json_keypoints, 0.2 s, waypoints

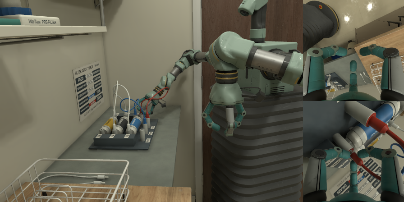R 493 -414 84, 75 19 -64, 62 17 77, 20, tips 0 -17 130, 17 9 131, -16 10 131. L 405 384 253, -1 -1 -100, 31 95 -1, 32, tips 0 24 133, 21 -13 132, -21 -13 133. Base. Camera 777 1004 552, -23 -93 -27, -96 26 -6
{"right": {"points": [403.5, -436.4, 160.5, 480.7, -417.7, 68.3, 505.4, -410.7, 99.1], "thumb": [0.0, -16.9, 130.1], "index": [16.8, 8.7, 130.5], "middle": [-15.5, 9.6, 130.9]}, "left": {"points": [405.4, 385.0, 372.8, 412.8, 409.0, 252.6, 396.4, 359.3, 253.1], "thumb": [0.0, 24.1, 132.6], "index": [20.7, -12.5, 132.4], "middle": [-20.7, -12.6, 132.8]}, "base": [0.0, 0.0, 0.000]}

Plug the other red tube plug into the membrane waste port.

{"right": {"points": [409.6, -435.7, 169.9, 480.1, -418.3, 72.3, 507.0, -410.9, 101.4], "thumb": [0.0, -17.3, 130.0], "index": [16.2, 8.1, 130.4], "middle": [-15.7, 9.8, 130.8]}, "left": {"points": [405.2, 385.0, 372.8, 412.6, 409.0, 252.6, 396.2, 359.3, 253.0], "thumb": [0.0, 24.2, 132.6], "index": [20.7, -12.5, 132.3], "middle": [-20.6, -12.2, 132.7]}, "base": [0.1, -0.1, 0.000]}
